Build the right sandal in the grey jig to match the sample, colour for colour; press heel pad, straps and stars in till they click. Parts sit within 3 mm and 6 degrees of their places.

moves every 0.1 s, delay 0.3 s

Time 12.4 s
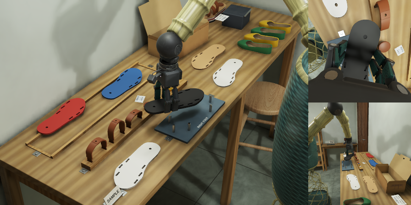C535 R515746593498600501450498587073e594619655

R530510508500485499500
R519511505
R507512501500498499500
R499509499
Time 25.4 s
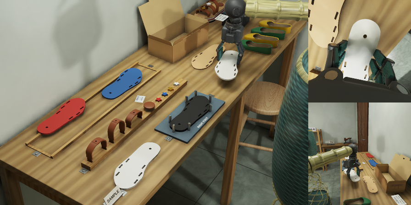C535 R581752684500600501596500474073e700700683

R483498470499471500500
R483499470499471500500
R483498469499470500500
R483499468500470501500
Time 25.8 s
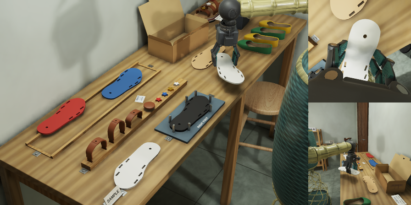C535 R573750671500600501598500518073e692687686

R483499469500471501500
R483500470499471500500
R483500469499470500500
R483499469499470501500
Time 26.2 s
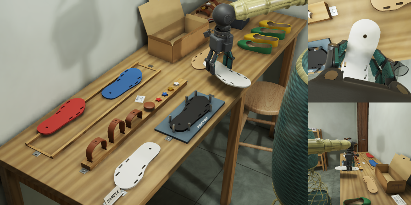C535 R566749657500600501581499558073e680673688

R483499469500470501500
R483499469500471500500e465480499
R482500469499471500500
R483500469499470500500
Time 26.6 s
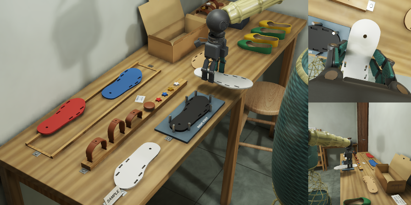C535 R559749644500600501547499588073e666660688

R484499470500470501500
R483499469500471501500e466486496
R483499469499471500500e464489495
R483500470499471500500e465489494
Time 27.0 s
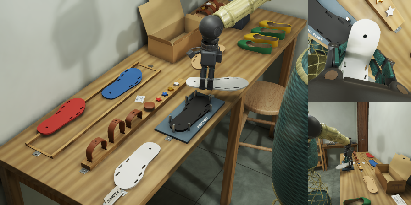C535 R551749631500600501504499600073e650652687

R483500470499471500500e464490492
R483500469500471500500e463491492
R483500468500471501500e463492491
R481501465500471501500e459492488
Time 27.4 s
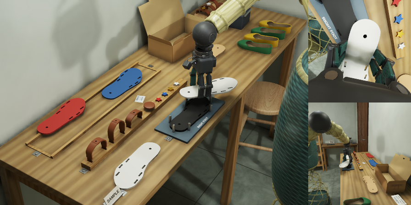C535 R544749618500600500461500592073e634647684

R480502463500473500500e456493486
R481504465499481500500
R484506471499490500500
R492509484500496500500
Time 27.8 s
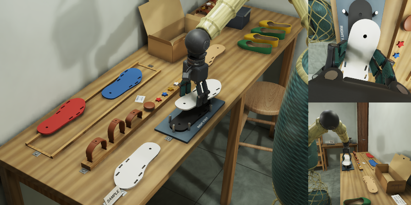C535 R536750603500600501426499567073e615643678

R497511496
R500509500
R501506501
hold
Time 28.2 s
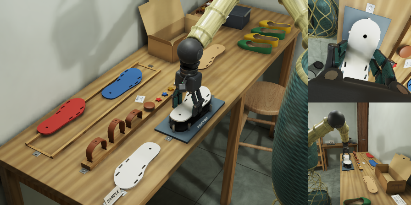C535 R532754595500600501420500560073e604642674

hold
hold
hold
hold
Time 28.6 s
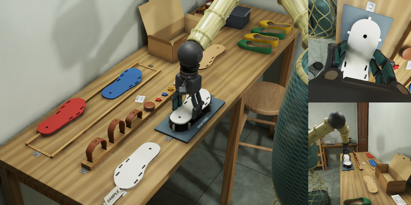C535 R532755596500600500420500560073e604643674

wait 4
R500500500e502504504
Re501504503
hold
hold
R500500499
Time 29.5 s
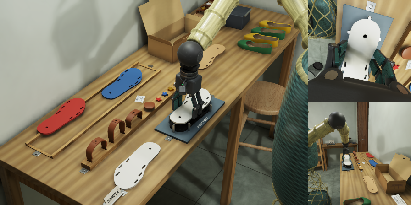C535 R532755596500600500420500560073e604644675

R500501500
R500504501499500500500
R500507501
R500509501
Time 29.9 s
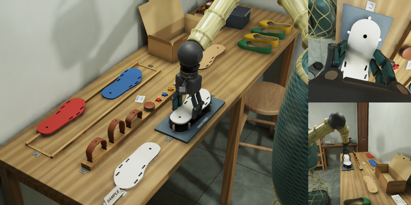C535 R532756596500600500420500560073e604644675

R500510500
R500510499
R500509499500500501500
R500507500
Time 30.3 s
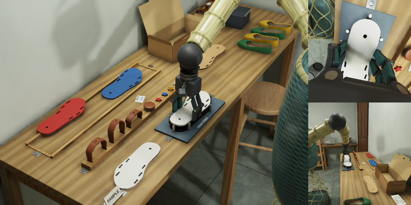C535 R532759596500600499420500560073e603646676

R500504500
R499502500
hold
hold
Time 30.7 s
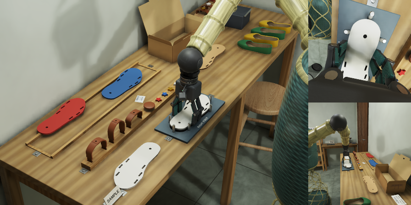C535 R532762596499600500420500560073e601647675

hold
hold
R500500500
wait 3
R500500499500500500510
R500500499500500500508
hold
hold
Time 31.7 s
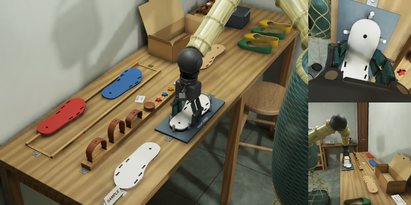C535 R532763596499600500420500560074e601646675

hold
hold
R500492500
R498483500
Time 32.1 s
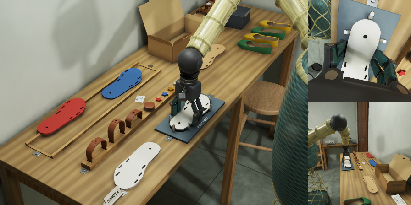C535 R532763596499600500420500560081e601647675

R490473499500500501500
R480468498500500502500e502488495
R467468498501500504500e496489494
R458472498501500507500e489489490
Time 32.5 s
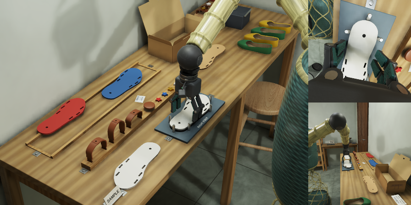C535 R530756596499600500420499560081e603643675

R451479498502500510500e484490488
R448484497502500512500e481493487
R446490497502500513500e479496487
R446494498503500513500e477499487
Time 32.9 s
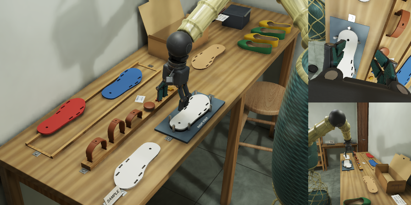C535 R513744596489599501421490560081e599638671

R445498498502500512500e474502487
R445499497502500511503e473504486
R445500498502500508500e470506484
R446501497501500505500e468509483
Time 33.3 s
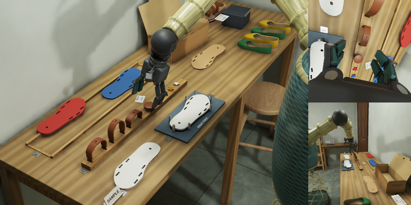C535 R489741595472596504424475560081e589638665

R445500497500499501500e466510481
R446501497499499498500e464514479
R446501497499500495500e461517476
R447501498499500492500e459520472
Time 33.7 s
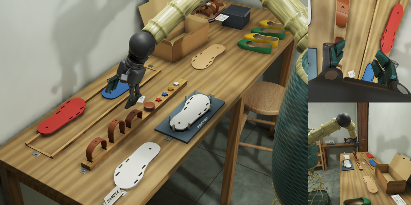C535 R466741594466594506425470559084e575641657

R447501497499500489500e456524467
R448502497499500488500e455528463
R448504497498500489500e453531458
R450508497498500489500e455534453
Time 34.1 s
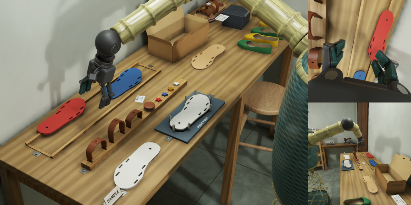C535 R443741593479598504422481559084e557650645

R453514497499500491500e458537450
R457519497500500494500e462539450
R469524498500500496500
R483528499
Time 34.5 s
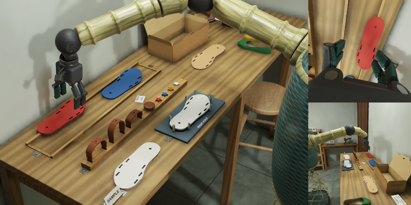C535 R421744592496600500420496559084e537665626

R493525501501500500500
R498518501
R500510499
R500507500
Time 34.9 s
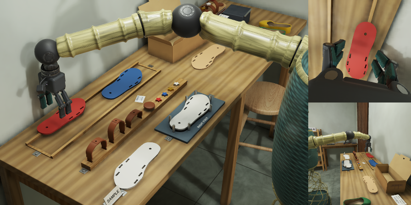C535 R412754592500600500420501559084e529677613

R500504501
hold
hold
hold
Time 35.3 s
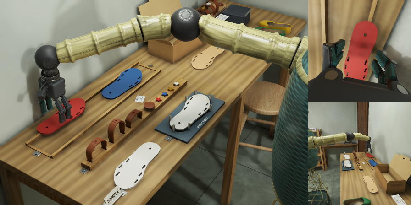C535 R412758592500600500419500559084e528679613

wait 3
R499506499
R497513499
R497515499
R499511500
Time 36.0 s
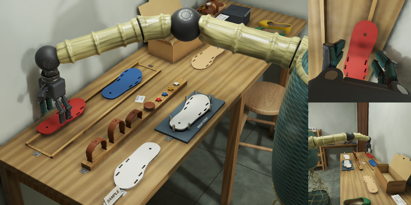C535 R412758592500600500420500559084e528679613

R501507500
R501505500
R500503499
hold
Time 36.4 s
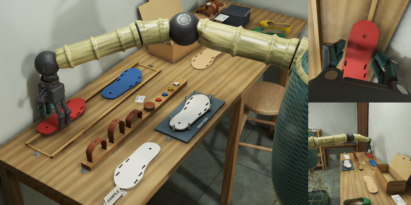C535 R411764592500600500420500559084e527682611

R500500500500500500496
hold
R500500500
hold
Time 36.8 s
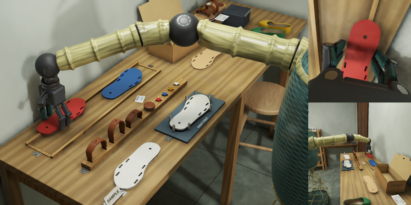C535 R411765592500600500420500559084e527683611

R500499499500500501496
hold
hold
hold
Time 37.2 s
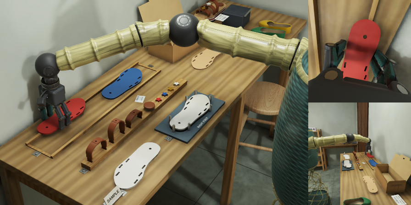C535 R411765592500600500420500559078e527683611

R500500500500500500497
hold
R500500500500500500490
hold
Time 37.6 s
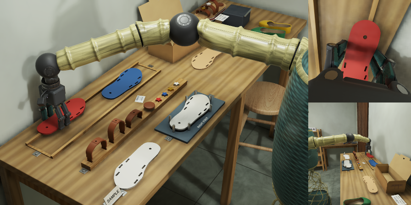C535 R411765592499600500420499559074e527682612

hold
hold
hold
hold
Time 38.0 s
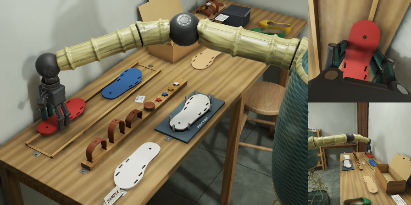C535 R411765592499600500420499559073e527682612

R501492500e500499502
R503483500e502493506
R512473501
R523467502
R534467505500500499500
R541471509e528466539
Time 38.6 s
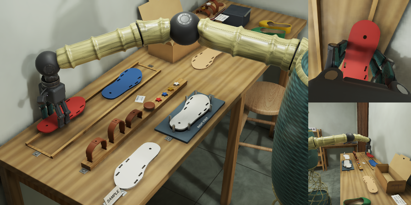C535 R412760592499600500420499559073e529678615

R546483513e533473544
R549494517e535479544
R551499517e536482542
R552500515e537484539
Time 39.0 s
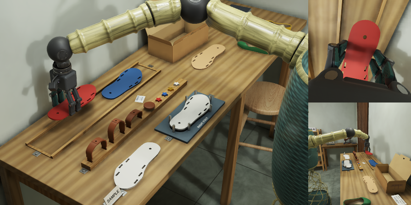C535 R427747594499600501420498559073e541663632

R553500513e538484536
R553500512e537486533
R554500510e537487530
R554500507e537487527
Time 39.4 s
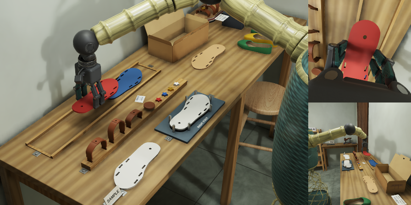C535 R449747601499600501420499559073e557655649

R554500504e537489525
R554500502e536492524
R554501500e536492522
R554500498e535491519
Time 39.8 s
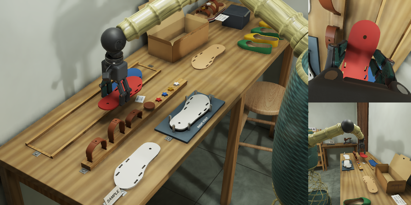C535 R472747605499600500419499559073e574650661

R554500495e534492517
R554500493e532494515
R554500491e532495514
R553501489e530496512
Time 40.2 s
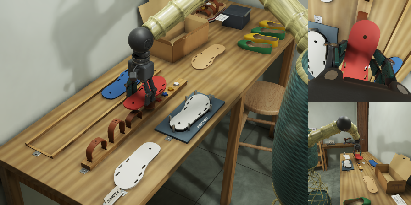C535 R495747604499600500420499559073e589646670

R552501486e527496510
R549503486e523497509
R536510489e513500506
R522517493e503506504
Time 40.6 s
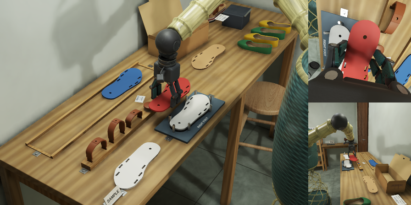C535 R518747600499600500420499559073e603644675

R510518497
R503514499
R500509499
R500505499
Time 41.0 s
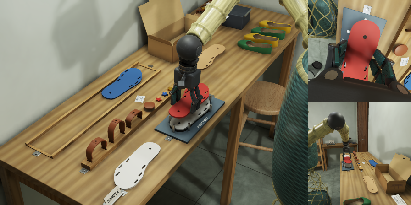C535 R531752596499600500419499559073e606646677

R500502500500501500500
R500500500
hold
hold
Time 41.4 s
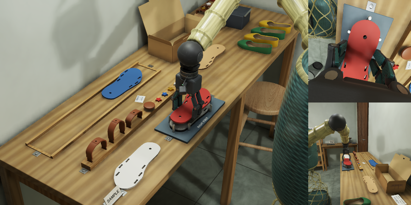C535 R532756596500600500420500559073e604647677

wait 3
R500504500500500501500
R499509499
R499511499
R500511499
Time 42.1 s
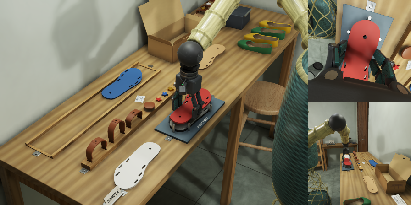C535 R532756596500600500420500560073e604647677

R500509500
R500506500
Re500504502
hold
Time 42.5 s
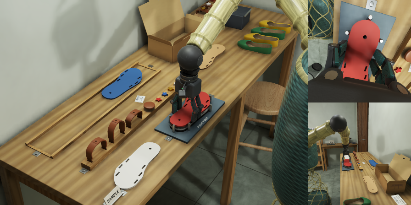C535 R532760596499600500420499560073e602649677

hold
hold
hold
R500500500500500500510
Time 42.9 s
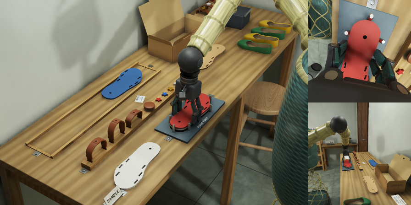C535 R531761596499600500420499560073e602650677

R500500500500500500508
hold
hold
hold
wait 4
